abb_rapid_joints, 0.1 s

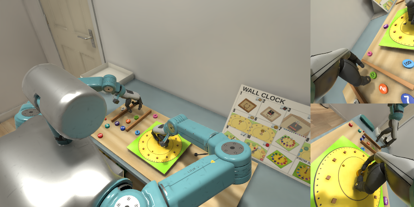R joints 103 28 -109 102 90 -36 -5, 481 -7 43, 2 -1 -100, 22 98 -1, 10, tips 18 29 107, 20 64 108, 7 44 64. L joints 83 59 -76 109 63 -58 30, 556 234 81, 0 0 -100, -91 42 0, 21, tips 15 -22 124, 15 -72 126, 6 -44 74. Torso joints 227. Base. Camera -8 -421 801, 58 52 -62, 64 -77 -4
T_ROB_R: MoveAbsJ [103.4,27.7,-108.7,101.9,89.7,-35.7,-4.6], vmax, fine, tool0;
T_ROB_R: g_MoveTo 9.9;
T_ROB_R: Set_thumb [17.6,29.1,106.5];
T_ROB_R: Set_index [19.7,63.7,108.4];
T_ROB_R: Set_middle [6.6,44.3,63.7];
T_ROB_L: MoveAbsJ [83.3,58.9,-76.4,109.4,63.1,-57.8,29.6], vmax, fine, tool0;
T_ROB_L: g_MoveTo 20.9;
T_ROB_L: Set_thumb [15.2,-22.0,124.0];
T_ROB_L: Set_index [15.1,-71.9,125.8];
T_ROB_L: Set_middle [6.5,-43.9,74.5];
Set_torso [227.0];
Set_base [0.0,0.0,0.0];

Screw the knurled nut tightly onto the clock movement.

T_ROB_R: MoveAbsJ [106.3,27.7,-112.6,108.3,68.3,-35.5,30.5], vmax, fine, tool0;
T_ROB_R: g_MoveTo 0.0;
T_ROB_R: Set_thumb [20.6,46.2,97.5];
T_ROB_R: Set_index [21.2,45.2,97.3];
T_ROB_R: Set_middle [6.6,44.7,63.0];
T_ROB_L: MoveAbsJ [83.4,58.9,-76.4,109.4,63.1,-57.9,29.7], vmax, fine, tool0;
T_ROB_L: g_MoveTo 20.7;
T_ROB_L: Set_thumb [14.9,-21.2,124.2];
T_ROB_L: Set_index [15.4,-72.4,125.3];
T_ROB_L: Set_middle [6.5,-44.0,74.7];
